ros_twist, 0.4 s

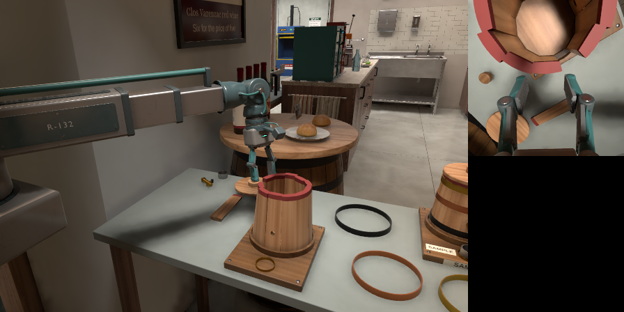R 551 -422 184, -10 -18 -98, -87 50 0, 48. Base. Camera -225 -718 557, 84 42 -36, 44 -90 -2

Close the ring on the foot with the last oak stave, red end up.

twist: {linear: {x: 0.006, y: 0.007, z: 0.038}, angular: {x: 0.02, y: 0.02, z: 0.07}}
gripper: {position: 0.048}
cmd_vel: {linear: {x: 0.000, y: 0.000}, angular: {z: 0.000}}
